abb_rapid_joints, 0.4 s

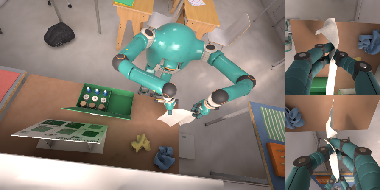R joints 117 53 -66 90 107 -80 -115, 538 -11 299, 3 39 -92, -100 1 -3, 0, tips 0 -4 146, 12 4 147, -12 5 147. L joints 121 61 -72 93 -78 98 60, 536 146 301, 5 0 -100, 100 -1 5, 0, tips 0 4 146, 12 -5 148, -12 -3 147. Torso joints 390. Base. Camera 840 -290 1028, -45 12 -89, -11 98 18
T_ROB_R: MoveAbsJ [116.9,52.8,-65.8,90.0,107.2,-80.0,-114.8], vmax, fine, tool0;
T_ROB_R: g_MoveTo 0.0;
T_ROB_R: Set_thumb [0.0,-3.6,146.2];
T_ROB_R: Set_index [11.5,3.9,147.4];
T_ROB_R: Set_middle [-11.5,4.9,147.1];
T_ROB_L: MoveAbsJ [121.4,61.4,-71.6,93.3,-77.6,97.7,60.1], vmax, fine, tool0;
T_ROB_L: g_MoveTo 0.0;
T_ROB_L: Set_thumb [0.0,3.8,146.1];
T_ROB_L: Set_index [11.5,-4.7,148.4];
T_ROB_L: Set_middle [-11.5,-3.5,146.8];
Set_torso [390.3];
Set_base [0.0,0.0,0.0];

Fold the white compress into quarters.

T_ROB_R: MoveAbsJ [123.7,45.1,-70.9,83.5,104.0,-90.5,-112.2], vmax, fine, tool0;
T_ROB_R: Set_thumb [0.0,14.9,136.0];
T_ROB_R: Set_index [11.5,-12.1,140.0];
T_ROB_R: Set_middle [-11.5,-8.6,140.3];
T_ROB_L: MoveAbsJ [121.4,61.7,-71.7,93.2,-77.7,98.0,60.1], vmax, fine, tool0;
T_ROB_L: Set_thumb [0.0,-15.1,135.7];
T_ROB_L: Set_index [11.5,13.4,139.3];
T_ROB_L: Set_middle [-11.5,11.0,139.5];
Set_base [0.0,-0.1,0.0];
